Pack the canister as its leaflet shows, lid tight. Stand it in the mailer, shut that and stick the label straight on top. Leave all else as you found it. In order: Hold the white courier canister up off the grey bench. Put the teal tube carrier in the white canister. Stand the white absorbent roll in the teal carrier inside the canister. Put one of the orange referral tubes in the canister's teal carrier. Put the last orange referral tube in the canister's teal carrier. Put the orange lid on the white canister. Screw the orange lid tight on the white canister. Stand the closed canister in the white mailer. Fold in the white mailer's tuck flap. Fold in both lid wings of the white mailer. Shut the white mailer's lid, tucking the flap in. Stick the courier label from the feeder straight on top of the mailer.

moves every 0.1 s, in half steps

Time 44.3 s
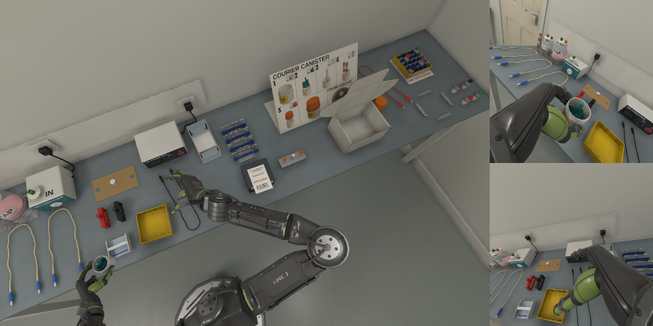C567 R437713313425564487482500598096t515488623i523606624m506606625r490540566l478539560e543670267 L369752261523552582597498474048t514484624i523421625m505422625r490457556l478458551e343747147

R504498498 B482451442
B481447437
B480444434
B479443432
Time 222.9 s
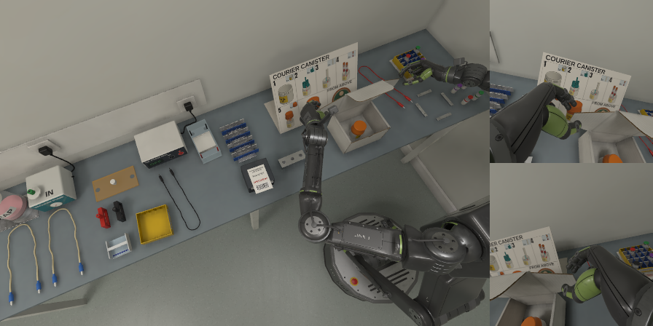C567 R655736440422562491491502600030t515524624i524569625m507569625r490540566l479539559e758705378 L566735404561562549564497423030t515475624i524431626m506430625r490460566l479461560e544711284

hold
hold
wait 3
L504498498
hold
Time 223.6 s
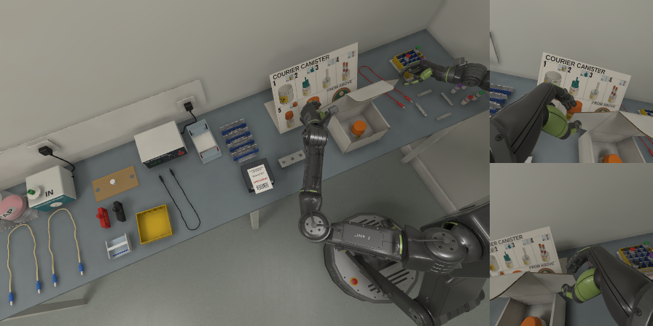C567 R655736441422562491491502600030t515524624i524569625m507569625r490540566l479539559e758705378 L567735404561562549564497423030t515475624i524431626m506430625r490460566l479461560e544711284

hold
hold
R496500500t500504500i500496500m500495500 L506500506t500495500i500505500m500505500
R487502502 L512504514
R476508504t500504500i500496500m500495500 L518510525500502500500t500495500i500506500m500505500
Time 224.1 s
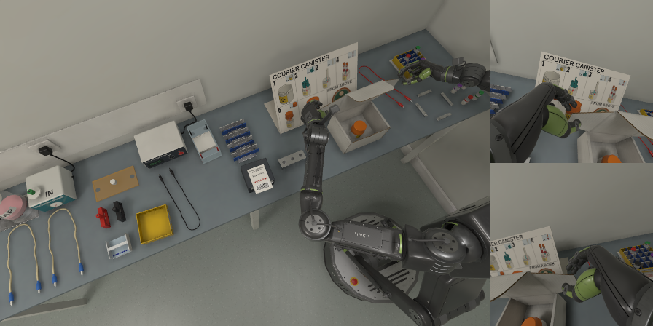C567 R653736441422562491490502600024t515527624i524566625m507566625r490540566l479539559e757705378 L568736406561562549564497423022t515472624i524434626m506434625r490460566l479461560e545711286

R472514504t500504500i500496500m500495500 L522514530t500496500i500506500m500505500
R471516501i500496500m500495500 L523518528500502500500t500496500i500506500m500505500
R476516497t500504500i500496500m500495500 L523518521t500496500i500506500m500505500
R481512493t500504500i500496500m500495500 L521514512t500495500i500506500m500505500
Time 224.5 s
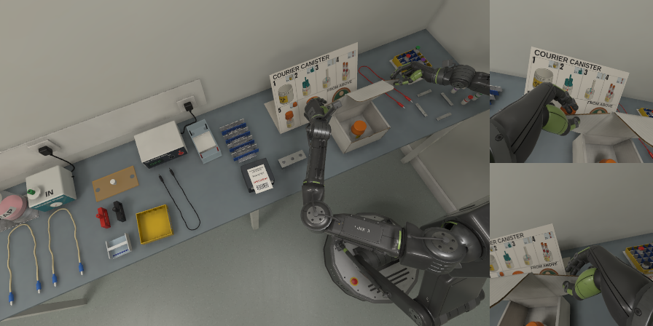C567 R647740442422562491490503600015t515531624i524562625m507560625r490540566l479539559e752708380 L573740412562562548563497422011t515467624i524442626m506440625r490460566l479461560e548714292

R489506495t500504500i500496500m500495500 L516510508t500495500i500506500m500505500
R495500497t500504500i500496500m500494500 Lt499495500i500506500m500505500
Rt500504500i500496500m500494499 L503500499t500495500m500505500
Rt500504500i500496500m500495499 Lt500498499m500501499
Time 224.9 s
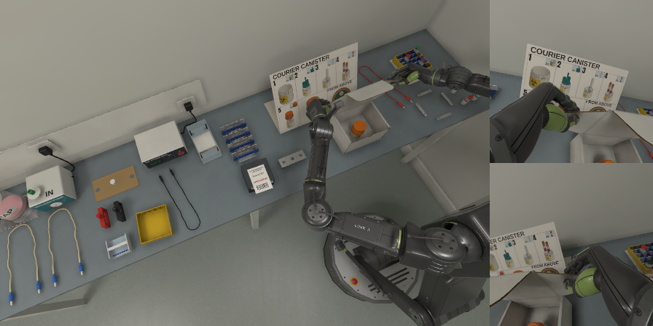C567 R645741441422562491491503600005t515535624i524557625m507554626r490540566l479539559e750709381 L575742413562562548563497422001t515463625i524448626m506445626r490460566l479461560e548715294

Rt500499500i500495500m500499499 Lt501494497i499504498m500503498r500500499l500500499
Rt500499500i500495500 Lt501489496i498505498m500505497r500500497l501500497
Rt500504499i500500499m499497499 Lt501487495i498505497m499506497
Rt501510497i499499498m499495498r500501499l500501499 L501498498r500500497l501499497
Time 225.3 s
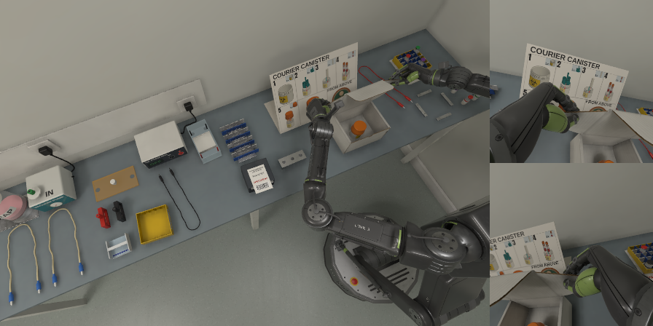C567 R645741441422562491491503600002t515535624i524552625m507553625r490540566l479539559e750709381 L575742413562562548563497422000t515462624i523449625m507445625r490460564l479461557e549715294

Rt501514496i499498498m499493497r500500497l500500497 Li499506498m499506497r500500497l501500497
Ri499497499m499492496l501500497 Lt502488496r500500497l500500498
R501498498m499491496r500500497l501501497 Lr500500497l500500498
Ri499497499r500500497l501501497
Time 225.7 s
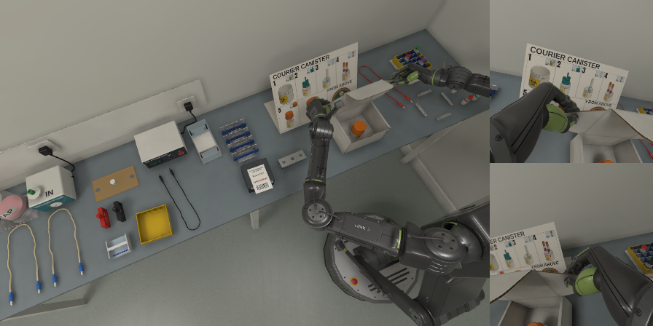C567 R645741441422562491490502600000t515538624i523551624m506553626r490540562l479540556e750709381 L575742413562562548563497422000t515461624i524449626m506446625r490460560l479461554e549715294

Rr500500497 Lr500499497l500499498
Rr500500497l500500498
hold
Rr499501498l500501498 Lt501488496i498506497r499499498l500499499
hold
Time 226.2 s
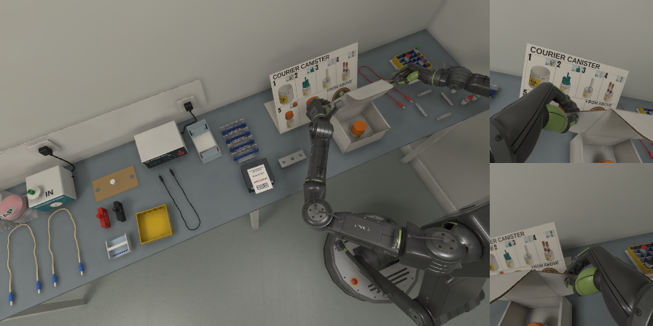C567 R645741441422562491490502600000t515538624i523551624m506553626r490541558l479540552e750709381 L575742413562562548563497422000t515461624i524449625m506446625r490459557l478459552e549715294

hold
R503500488503502499500r500501498l500501499 L505498489502500504500m500506497r500498499l500499499
R505500477505504499500 L511498478504496505500
R503502464507512497500 L519500469503488507500
